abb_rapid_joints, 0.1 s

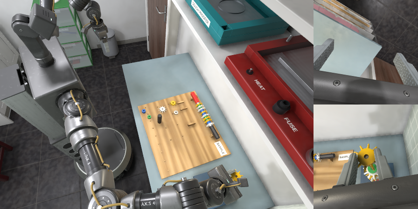R joints 74 98 -58 78 -53 9 -98, 472 -784 322, 80 -11 -59, -13 -99 0, 30. L joints 150 28 -119 137 -53 37 -162, 350 190 334, 0 0 -100, 0 100 0, 110. Torso joints 768. Base. Camera 144 -731 1017, 30 46 -83, 84 -54 1
T_ROB_R: MoveAbsJ [73.8,98.4,-58.0,78.3,-52.9,8.9,-97.7], vmax, fine, tool0;
T_ROB_R: g_MoveTo 30.5;
T_ROB_L: MoveAbsJ [149.9,28.0,-118.9,136.8,-53.0,37.3,-162.3], vmax, fine, tool0;
T_ROB_L: g_MoveTo 110.0;
Set_torso [768.3];
Set_base [0.0,0.0,0.0];

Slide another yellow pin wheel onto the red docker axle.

T_ROB_R: MoveAbsJ [73.6,99.0,-59.4,79.1,-51.3,9.3,-97.1], vmax, fine, tool0;
T_ROB_R: g_MoveTo 0.2;
T_ROB_L: MoveAbsJ [149.9,28.1,-118.9,136.8,-53.0,37.3,-162.3], vmax, fine, tool0;
Set_base [0.0,0.1,0.0];
